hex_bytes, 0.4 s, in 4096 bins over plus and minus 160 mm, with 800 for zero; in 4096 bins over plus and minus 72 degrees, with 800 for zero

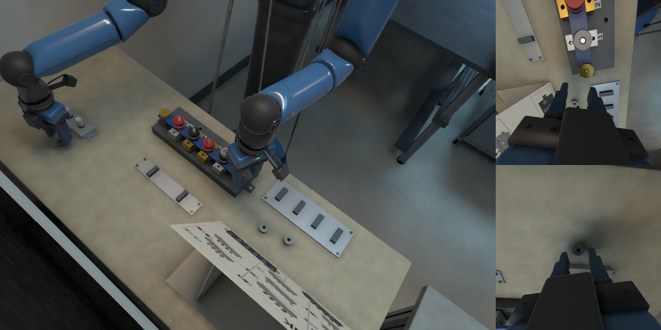R -413 748 532, 0 100 0, -92 0 40, 39. L 81 672 400, 0 100 1, 87 0 50, 39. Base. Camera 1588, 11 84 53, 99 -13 0

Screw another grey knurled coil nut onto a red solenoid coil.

80080080080080080096F5D18188DB8068033B094C800800800
